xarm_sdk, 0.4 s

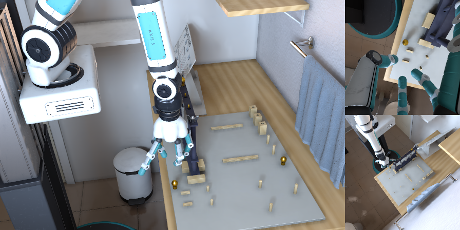R 348 -133 905, 0 0 -100, 75 -66 0, 38, tips 0 -27 147, 113 -36 129, 16 22 147, -16 22 147, -113 -37 129. Camera 198 -989 1635, 15 82 -55, 97 -22 -6
arm.set_servo_cartesian([348.0, -133.2, 904.6, -179.7, 0.0, 48.4])
arm.set_gripper_position(204)
arm.move_thumb(0.0, -27.2, 146.6)
arm.move_index(112.6, -36.4, 129.2)
arm.move_middle(15.6, 21.5, 146.7)
arm.move_ring(-16.0, 21.9, 146.9)
arm.move_little(-113.0, -36.6, 129.1)

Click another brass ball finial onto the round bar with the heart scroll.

arm.set_servo_cartesian([354.2, -113.9, 817.1, -179.9, 0.0, 53.7])
arm.move_thumb(0.0, -27.3, 146.6)
arm.move_index(112.7, -36.3, 129.1)
arm.move_middle(15.6, 21.6, 146.6)
arm.move_ring(-16.1, 22.1, 146.8)
arm.move_little(-112.6, -36.6, 129.1)
